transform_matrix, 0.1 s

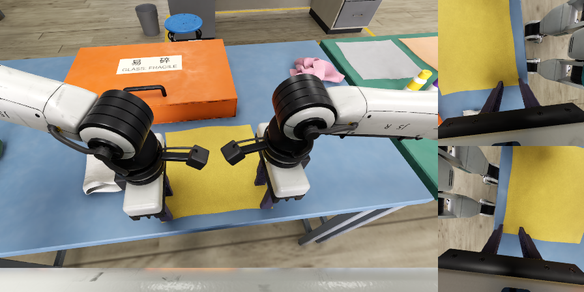R 318 -99 28, -1 0 -100, 99 12 -1, 44. L 292 113 28, 0 1 -100, -99 -12 0, 43. Base. Head 0 55. Camera 142 0 461, 57 0 -82, 0 -100 0
right matrix: -0.121 0.993 -0.006 0.318 0.993 0.121 0.003 -0.099 0.003 -0.005 -1.000 0.028; gripper: 0.044
left matrix: 0.123 -0.992 -0.002 0.292 -0.992 -0.123 0.007 0.113 -0.007 0.001 -1.000 0.028; gripper: 0.043
base: 0.000 0.000 0.000
head: -0.001 0.959

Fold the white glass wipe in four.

left matrix: 0.123 -0.992 -0.001 0.293 -0.992 -0.123 0.005 0.112 -0.005 0.001 -1.000 0.028
